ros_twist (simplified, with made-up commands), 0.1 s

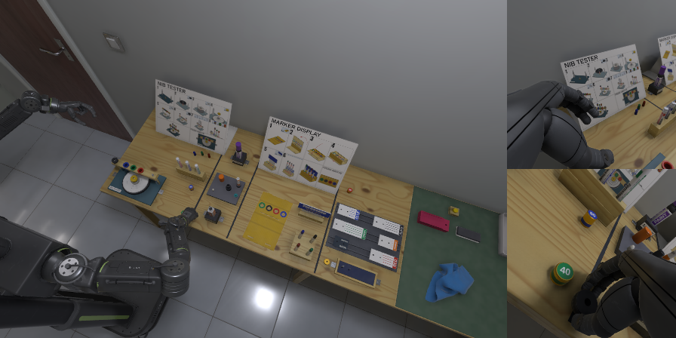R 440 -343 15, 0 0 -100, 100 -1 0, 26, tips 13 18 105, 20 56 106, 5 56 105, -8 33 56, -18 33 50. L 611 154 351, -16 -62 -76, -97 26 0, 41, tips 13 -13 105, 20 -66 106, 5 -66 105, -9 -34 55, -18 -32 50. Base. Camera 165 -775 1382, 41 16 -90, 36 -93 0

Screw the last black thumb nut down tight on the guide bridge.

right_twist: {linear: {x: 0.000, y: 0.000, z: 0.000}, angular: {x: 0.00, y: 0.00, z: 0.00}}
right_gripper: {position: 0.011}
right_thumb: {thumb_x: 0.000, thumb_y: 0.000, thumb_z: 0.000}
right_index: {index_x: 0.002, index_y: 0.040, index_z: 0.002}
right_middle: {middle_x: 0.000, middle_y: -0.012, middle_z: 0.001}
right_ring: {ring_x: 0.000, ring_y: 0.000, ring_z: 0.000}
right_little: {little_x: 0.000, little_y: 0.000, little_z: 0.000}
left_twist: {linear: {x: 0.000, y: 0.000, z: 0.000}, angular: {x: 0.00, y: 0.00, z: 0.00}}
left_gripper: {position: 0.041}
left_thumb: {thumb_x: 0.000, thumb_y: 0.000, thumb_z: 0.000}
left_index: {index_x: 0.000, index_y: 0.000, index_z: 0.000}
left_middle: {middle_x: 0.000, middle_y: 0.000, middle_z: 0.000}
left_ring: {ring_x: 0.000, ring_y: 0.000, ring_z: 0.000}
left_little: {little_x: 0.000, little_y: 0.000, little_z: 0.000}
cmd_vel: {linear: {x: 0.000, y: 0.000}, angular: {z: 0.00}}
